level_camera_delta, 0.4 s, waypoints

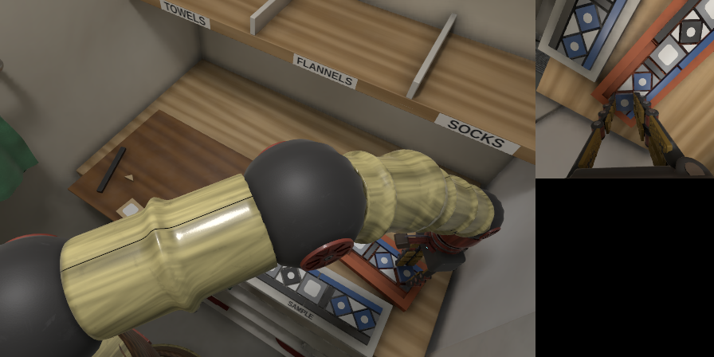R 349 789 288, -1 100 1, -6 -1 100, 35. Base. Camera 845, 3 83 56, 100 -3 0

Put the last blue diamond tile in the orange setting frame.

R502501499499501499497 B500500500
